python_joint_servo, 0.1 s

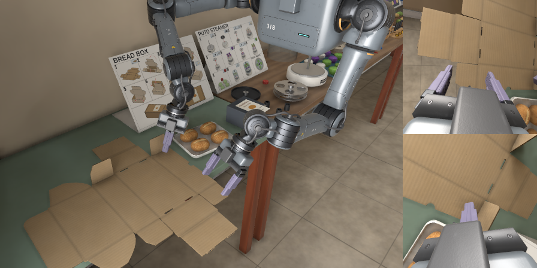R joints 84 26 -109 91 -59 -25 116, 558 -127 843, 36 -2 -93, 55 -80 23, 0. L joints 14 -2 -1 98 -49 -76 47, 574 124 862, 49 -22 -84, -13 -98 17, 80. Torso joints 423. Camera 1133 603 1520, -59 -58 -56, -70 71 1
right.servo_j([1.465, 0.451, -1.906, 1.589, -1.038, -0.442, 2.029])
right.gripper.move(0.000)
left.servo_j([0.239, -0.032, -0.022, 1.702, -0.857, -1.329, 0.828])
left.gripper.move(0.080)
torso.move(0.423)

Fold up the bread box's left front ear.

right.servo_j([1.454, 0.448, -1.908, 1.576, -1.023, -0.447, 2.019])
left.servo_j([0.221, -0.082, 0.039, 1.714, -0.860, -1.344, 0.856])
